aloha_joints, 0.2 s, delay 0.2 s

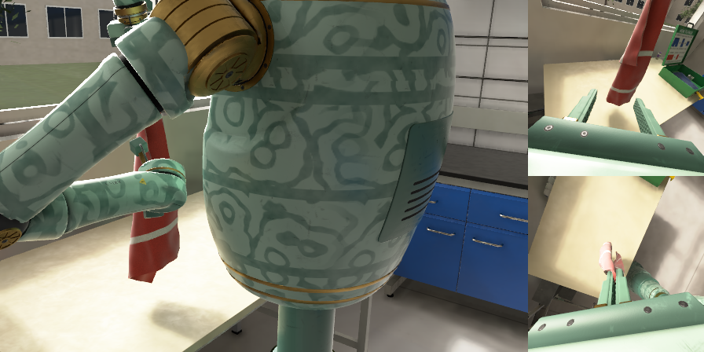R joints 120 7 -120 65 153 -114 137, 519 -123 590, 2 -29 -96, -79 -60 17, 3. L joints 41 41 -93 129 -8 -69 100, 366 34 361, 78 -50 -38, -54 -84 1, 65. Torso joints 612. Base. Camera -388 700 684, 55 -79 -27, -82 -58 3
[0.722, 0.714, -1.630, 2.245, -0.143, -1.207, 1.743, 0.59, 2.088, 0.129, -2.101, 1.136, 2.674, -1.997, 2.389, 0.03, 0.612, 0.000, 0.000, 0.000]

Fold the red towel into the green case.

[0.722, 0.714, -1.629, 2.247, -0.140, -1.210, 1.742, 0.59, 2.085, 0.125, -2.103, 1.112, 2.705, -2.007, 2.513, 0.00, 0.612, 0.000, 0.000, 0.000]
